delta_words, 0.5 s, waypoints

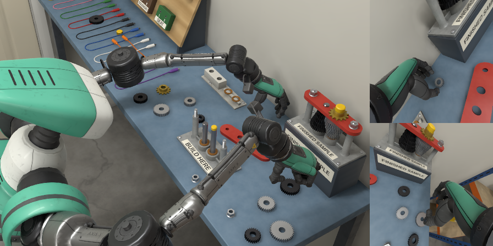R 258 867 750, -1 100 0, 98 1 18, 24, tips 17 20 107, 16 74 107, 6 44 74, -10 40 66, -21 39 60. L 259 955 1092, 4 100 -1, -100 4 -6, 43, tips 15 -18 125, 21 -76 125, 4 -76 126, -12 -76 122, -28 -78 109. Base. Camera 1001, 0 67 74, 100 -1 0

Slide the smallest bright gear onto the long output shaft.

R right 0 open 1t500500500i500500500m500500500r500500500l500500500 L right 1 down 37 near 5t500501500r500500500l500500500 B500500500
